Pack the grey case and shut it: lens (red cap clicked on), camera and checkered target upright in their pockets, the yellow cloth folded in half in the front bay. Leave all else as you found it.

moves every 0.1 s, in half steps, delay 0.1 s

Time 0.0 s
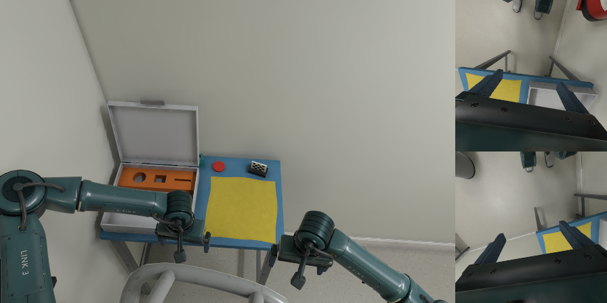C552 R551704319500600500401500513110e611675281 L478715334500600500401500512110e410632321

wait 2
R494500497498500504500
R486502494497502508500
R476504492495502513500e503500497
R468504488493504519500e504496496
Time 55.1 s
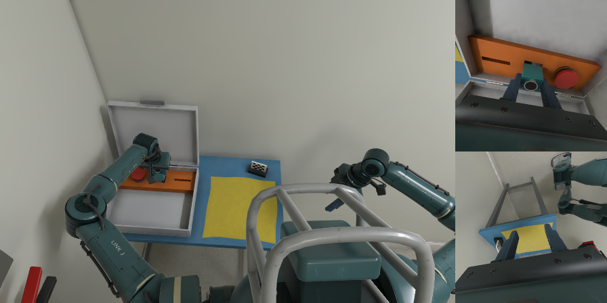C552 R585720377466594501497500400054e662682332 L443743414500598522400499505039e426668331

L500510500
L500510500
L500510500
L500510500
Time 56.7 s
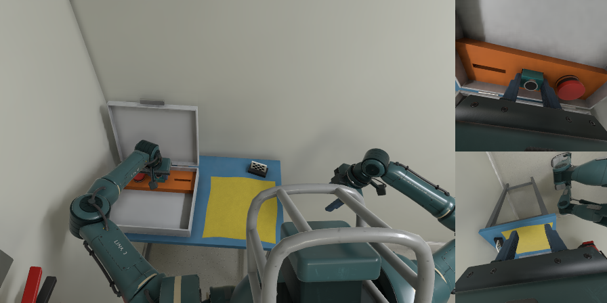C552 R585720377466594501497500400054e662682332 L443750413500598522400499505039e426671333

L500502500500500500513
hold
hold
hold
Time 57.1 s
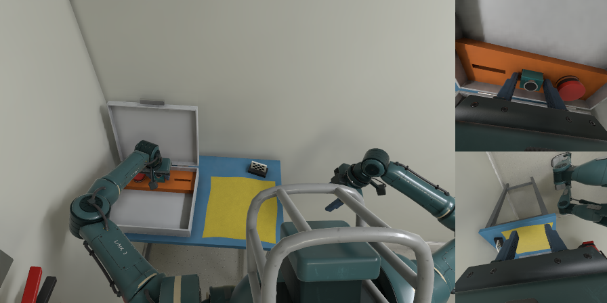C552 R585720377466594501497500400054e662682332 L443750413501598522400499505052e426672333

hold
L501472499
L510446499500502500526
L541448501501504499500
L578470500501506499500
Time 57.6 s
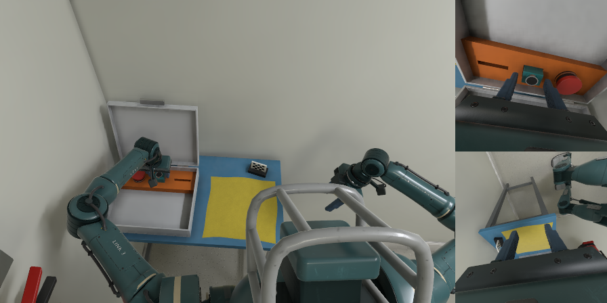C552 R585720377466594501497500400054e662682332 L445743413501597522400500505062e426668332

L599488499501508499500e524480521
L605494500503510500500
L606498501503510500500
L606498501501510499500
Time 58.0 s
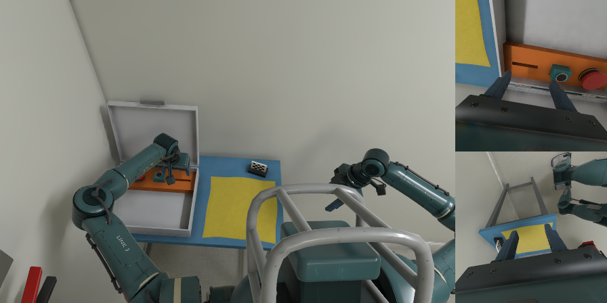C552 R585720377466594501497500400054e662682332 L462741414502597524401500511078e430665336

L605500502501510499500
L606498507501510499500
L607498511501510499500
L605498515503510500500
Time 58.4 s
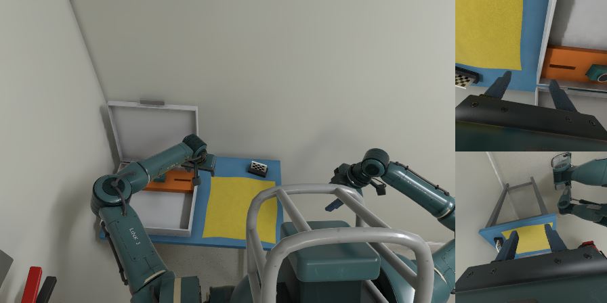C552 R585720377466594501497500400054e662682332 L488740415505597525402500519078e443665345

L602498521504510499500e569500535
L601498525503508497500
L600498531501508499500
L600498533503510500500
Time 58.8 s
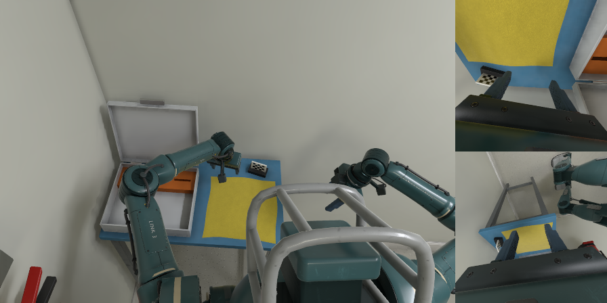C552 R585720377466594501497500400054e662682332 L509740420507596526403500525078e460667353

L599498537504510499500
L594498539504510499500
L580498535501508499500
L561498529501506499500
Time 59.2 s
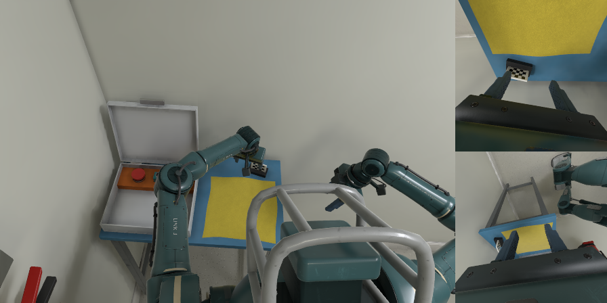C552 R585720377466594501497500400054e662682332 L527740427509596527405500531078e475670356

L533500516
hold
hold
L499500501
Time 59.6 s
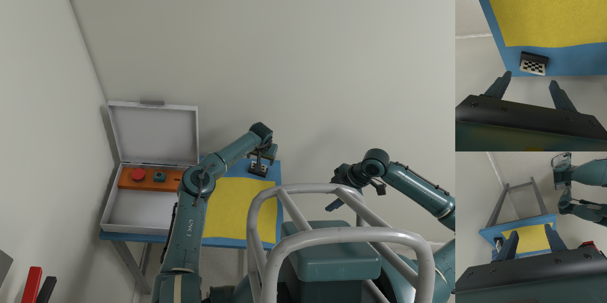C552 R585720377466594501497500400054e662682332 L536739430510596527406500534078e486673356

hold
hold
hold
L500516503
L501532507501498501500
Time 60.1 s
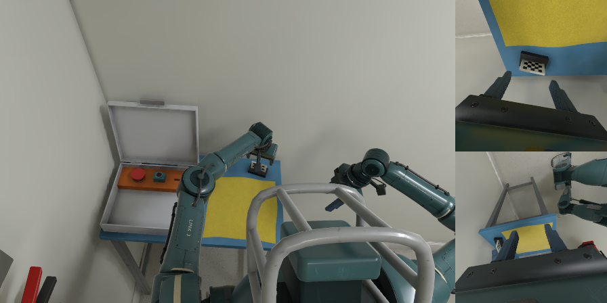C552 R585720377466594501497500400054e662682332 L536739431510596528406500534078e486674356

L501538507
L501534504
L500532500
L500528500
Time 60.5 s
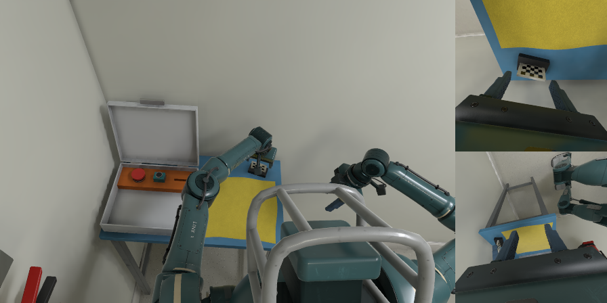C552 R585720377466594501497500400054e662682332 L536746432509595528406500533078e489678356

L500518500
hold
hold
L500500500500500500460
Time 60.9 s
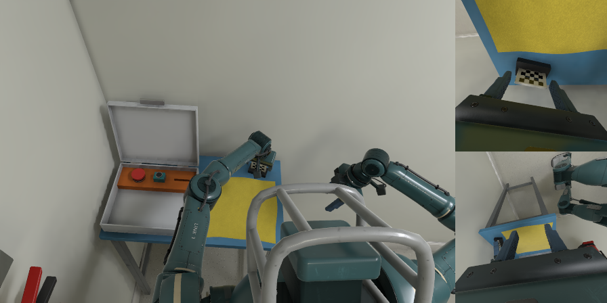C552 R585720377466594501497500400054e662682332 L536750432510595528406500533078e490680355

L499500501500500500460
L500500500500500500460
L500500500500500500460
L500500500500500500490
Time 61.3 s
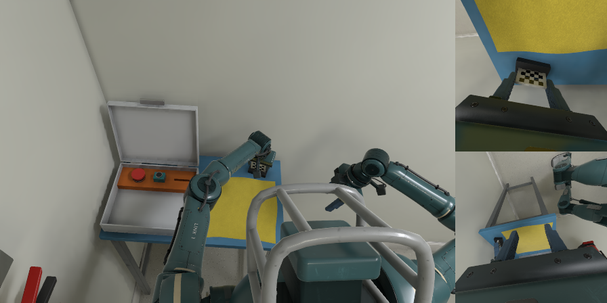C552 R585720377466594501497500400054e662682332 L536750432510595528406500533060e490680355

L500500500500500500490
L500500500500500500490
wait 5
L499470499
L496440498
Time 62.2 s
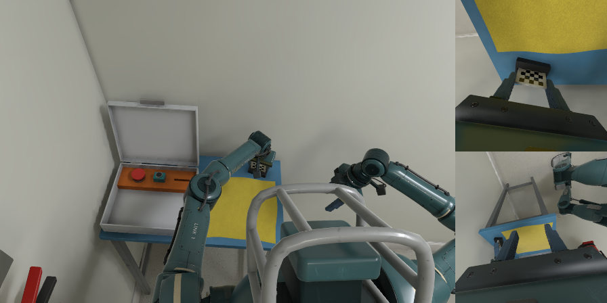C552 R585720377466594501497500400054e662682332 L536750432509595528406500533059e490680355

L476418495500496500500
L455422486499494499500
L427444482499492499500
L406474477497490500500
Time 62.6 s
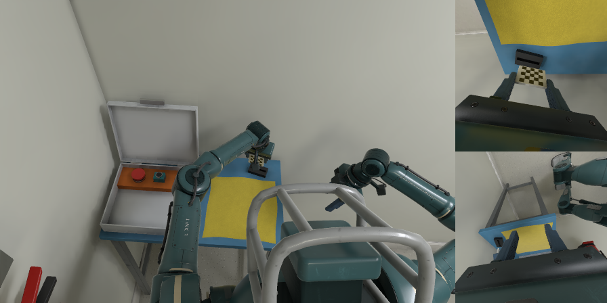C552 R585720377466594501497500400054e662682332 L531736430509595529405500531059e481670356

L395492474499488501500e400468479
L394498472500486500500
L395500471500486500500
L395502474499488499500
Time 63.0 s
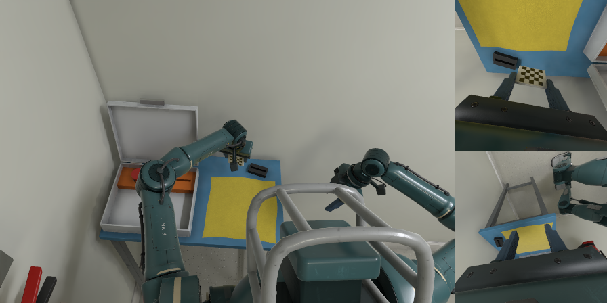C552 R585720377466594501497500400054e662682332 L510732425507595529403500523059e460663352

L395500474497488500500
L395500474499488501500
L395500474500486500500
L395502474500486500500e436494456
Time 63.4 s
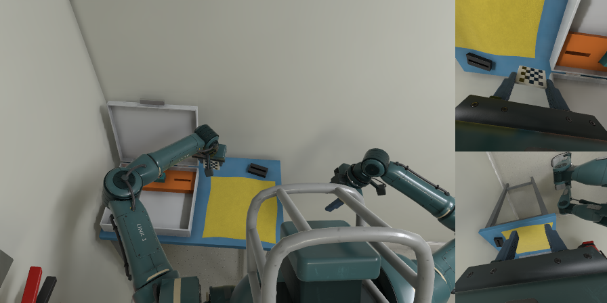C552 R585720377466594501497500400054e663682332 L488732419504595529401500514059e443662344

L398510474499488501500e443496455
L409520477499490501500e452504459
L441538483500494500500
L475546493500496500500
